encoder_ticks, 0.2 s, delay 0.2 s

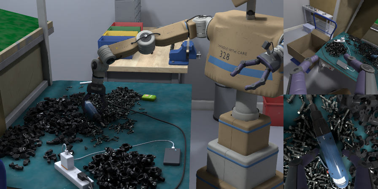R joints 82 30 -124 16 -52 33 130, 532 -527 31, 22 -1 -98, 79 -58 18, 62, tips 0 -40 146, 0 39 147. L joints 83 76 -37 142 -75 -6 -119, 423 293 387, 79 -35 -50, -24 -93 27, 70, tips 0 44 146, 0 -42 146. Torso joints 475. Camera 1567 1194 877, -58 -74 -36, -79 62 -1
2977,2390,632,2235,1458,2427,3531,62,0,-40,146,0,39,147,2995,2914,1631,3664,1194,1974,698,70,0,44,146,0,-42,146,475

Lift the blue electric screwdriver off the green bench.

2976,2395,661,2235,1442,2405,3509,62,0,-40,147,0,39,147,2995,2914,1630,3664,1194,1974,698,70,0,44,145,0,-43,146,475
